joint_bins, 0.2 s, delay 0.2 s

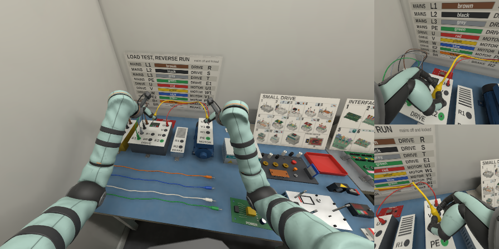R joints 40 13 -3 114 50 -122 124, 568 -157 236, 39 58 -72, 70 -69 -18, 2, tips 15 29 90, 15 48 91, 5 38 52. L joints 53 12 -7 91 58 -110 106, 617 77 231, 11 -65 -76, -88 -42 23, 1, tips 14 -29 90, 16 -48 91, 5 -38 53. Torso joints 267. Base. Head -7 36. Camera 134 -11 602, 74 -10 -66, -12 -99 1

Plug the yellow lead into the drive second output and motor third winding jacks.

106 139 125 126 107 199 95 0 128 128 128 128 128 128 128 128 128 115 131 109 110 99 209 108 0 128 128 128 128 128 128 128 128 128 128 128 128 128 128 128
